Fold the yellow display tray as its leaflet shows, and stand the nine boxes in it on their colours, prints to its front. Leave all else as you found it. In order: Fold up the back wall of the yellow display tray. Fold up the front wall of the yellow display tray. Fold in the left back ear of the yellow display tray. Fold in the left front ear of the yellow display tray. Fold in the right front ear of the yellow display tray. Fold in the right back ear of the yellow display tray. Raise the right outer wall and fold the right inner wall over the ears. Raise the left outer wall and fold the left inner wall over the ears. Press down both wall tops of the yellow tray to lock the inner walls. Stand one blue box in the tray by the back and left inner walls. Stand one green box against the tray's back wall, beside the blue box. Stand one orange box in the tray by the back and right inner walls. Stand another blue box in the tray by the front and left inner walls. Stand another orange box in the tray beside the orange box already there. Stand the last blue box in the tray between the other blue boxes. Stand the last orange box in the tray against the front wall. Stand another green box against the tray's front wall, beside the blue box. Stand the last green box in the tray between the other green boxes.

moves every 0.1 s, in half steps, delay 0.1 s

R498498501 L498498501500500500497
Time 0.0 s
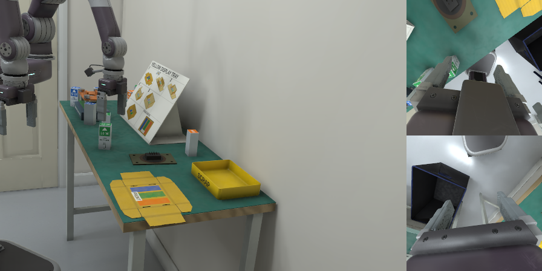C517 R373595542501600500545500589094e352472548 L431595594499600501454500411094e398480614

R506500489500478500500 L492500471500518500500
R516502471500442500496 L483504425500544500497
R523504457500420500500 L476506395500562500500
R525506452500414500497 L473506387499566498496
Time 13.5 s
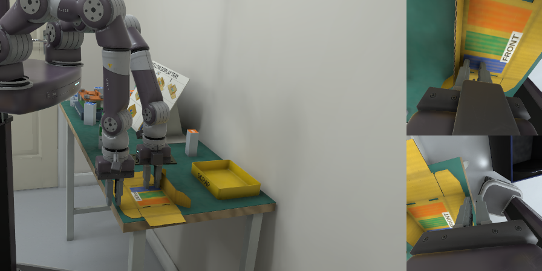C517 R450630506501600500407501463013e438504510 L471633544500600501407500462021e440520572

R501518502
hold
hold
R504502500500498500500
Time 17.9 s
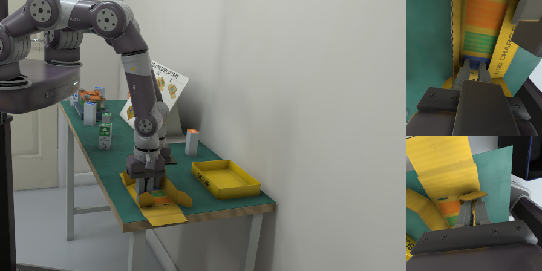C517 R471630515501600500408501461012e444509518 L472633544501600500407501462021e440521572

hold
hold
hold
hold
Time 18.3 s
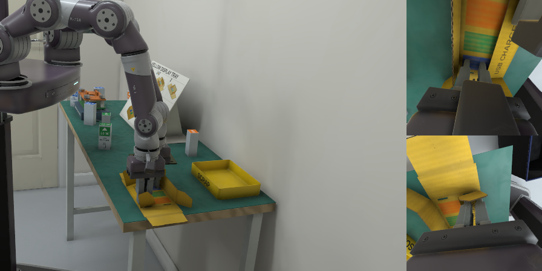C517 R471630515501600500408501461012e444509518 L472633544501600500407501462021e440521572

R503520501
hold
hold
hold
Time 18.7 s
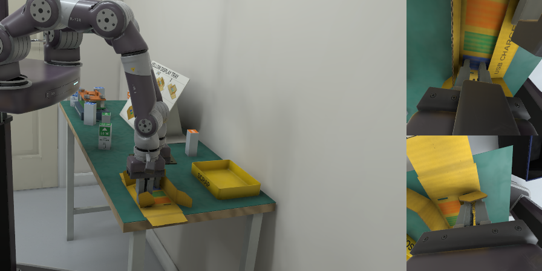C517 R471630515501600500408501461012e444509518 L472633544501600500407501462021e440521572

hold
R503520501
R503522501
hold
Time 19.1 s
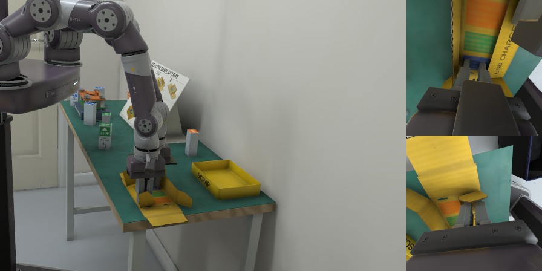C517 R471630515501600500408501461011e444509518 L472633544501600500407501462021e440521572

hold
hold
R497500499
R489478496
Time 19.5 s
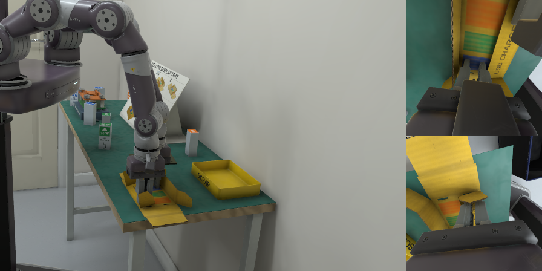C517 R471630515501600500408501461011e444510518 L472633544501600500407501462021e440521572

R476462489
R462456484
R466456487
R483460496501500502511 L499508503
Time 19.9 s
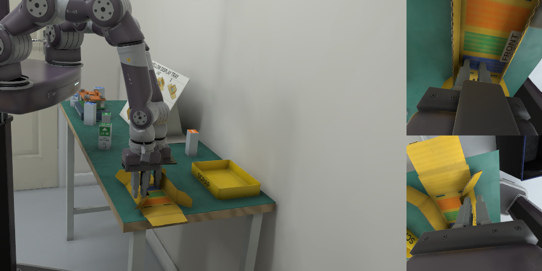C517 R466624513501600500408501461013e441502517 L472633544500600500407500462021e440520572

R526476515506500504500 L499494503
R562498532511500506510 L499474503
R566538537514500507500 L501442502
R552570530513500505500 L501422506500500500497
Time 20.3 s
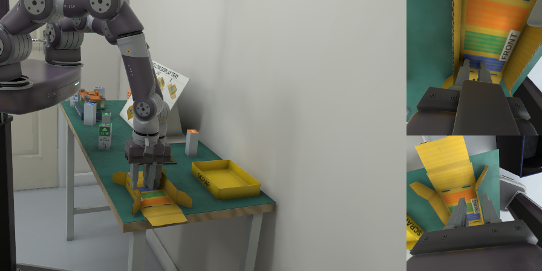C517 R471619515498600504408500461035e440500518 L472631544500600500407500462021e440518572

R525564517510500502500 L511432526500500500497
R508540508 L528454549
R499524503 L540478568
R499516503 L546500576500500500494
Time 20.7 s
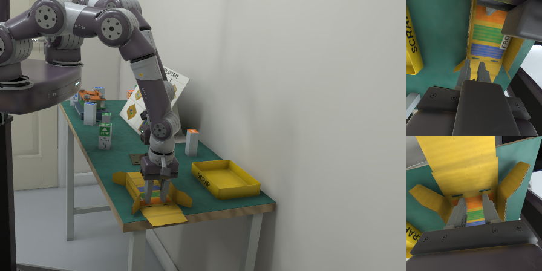C517 R478631519495599511408500461035e446514518 L475617549500600500407500462018e440506577

R496514502 L549514577
L545520570
R496514502 L528514545
hold
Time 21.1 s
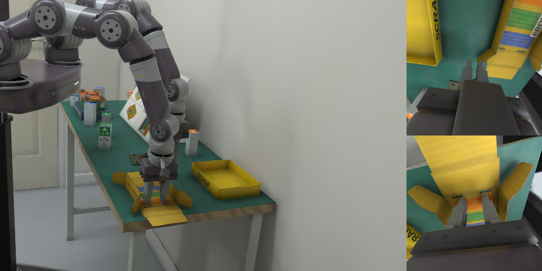C517 R478632519496599511408501461034e446515518 L485619565500600499407500462012e447508587

hold
hold
L502500499
hold
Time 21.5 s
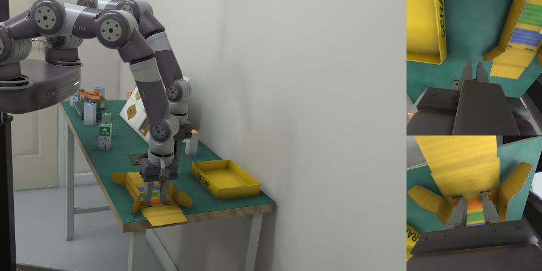C517 R478632519496599511408501461034e446515518 L486620566500600500407500462012e447508588

L498514501500498500500
R496512502 L494542502500496500500
L480550498500494500507
R499510503 L454536489
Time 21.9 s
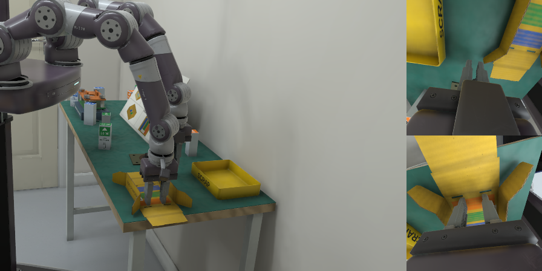C517 R478632519496599511408501461034e446515518 L486624567500600500408500461012e448512587

L439518481500500500526
L446506476
L469502468500500500512
L494502457
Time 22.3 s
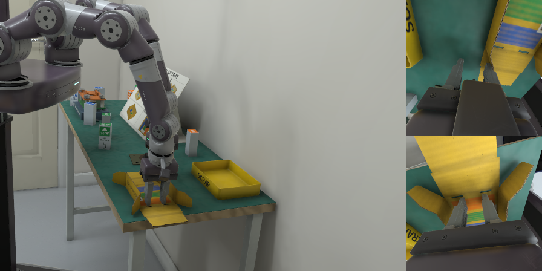C517 R478632519496599511408500461034e446515518 L475629563500600500409500459045e445512583

L514500448
L524498444
L520500456
L508500479
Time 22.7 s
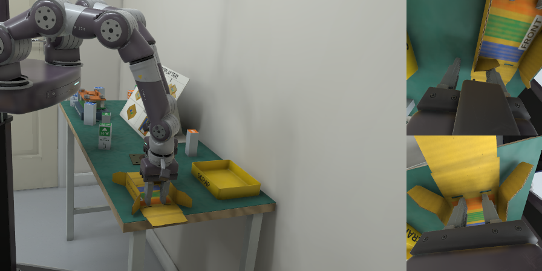C517 R478632519496599511408500461034e446515518 L477629552500600501409500459058e443516578

hold
hold
hold
hold
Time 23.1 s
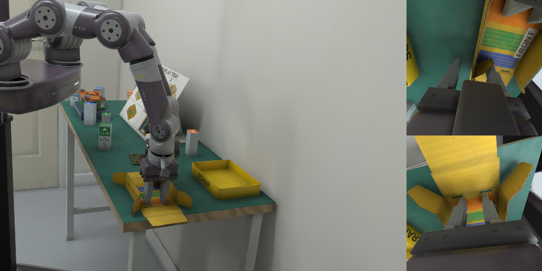C517 R478632519496599511408500461034e446515518 L478630549500600500409500459058e443518576

L501498502500500500460
L501498502500500500460
L500500500500500500465
hold
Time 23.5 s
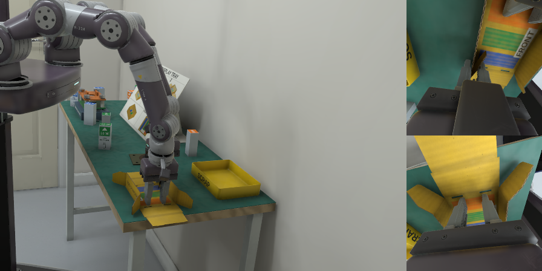C517 R478632519496599511408500461034e446515518 L478629550500600500409500459018e443518577

hold
hold
L500500500500500500540
L500500500500500500540
L499500503500500500532
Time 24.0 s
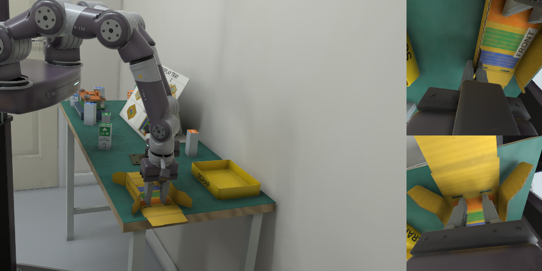C517 R478632519496599511408500461034e446515518 L478629549500600500409500459020e443518576

hold
L493498518
L479494548
L456484545500500500490
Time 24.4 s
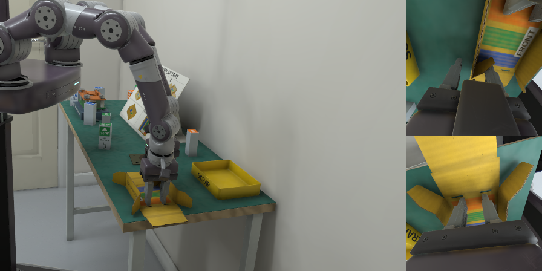C517 R478632519496599511408500461034e446515518 L478630550500600500409500459052e443517577

L431470508
L418460477500500500491
L414456468
L411466467501500502490
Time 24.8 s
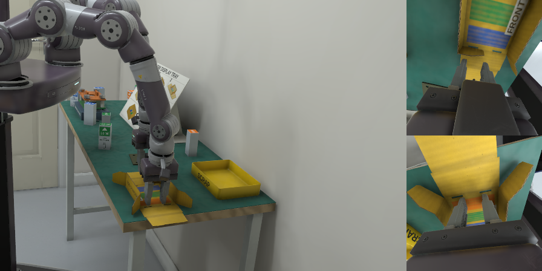C517 R478632519496599511408500461034e446515518 L464624554501600500409501459033e437506577

L407484466
L404498465499500503490
L405504463
L426520471
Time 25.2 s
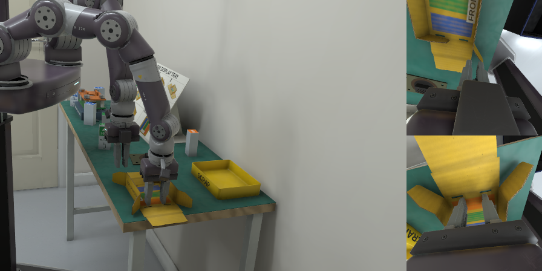C517 R478632519496599511408500461034e446515518 L445620547501600500409501459013e426499571

L464544487
L506548508499500503507
L540534533
L554516540500500500526
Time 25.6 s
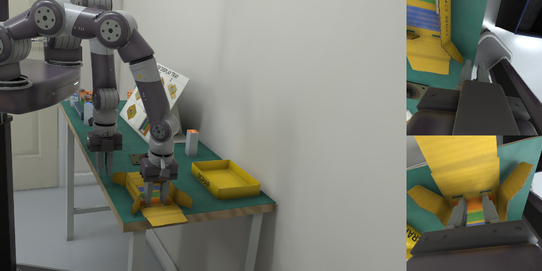C517 R478632519496599511408501461034e446515518 L436627544500600500409500459020e422505566

L553508527
L545504502499500498512
L535500476
L531498456
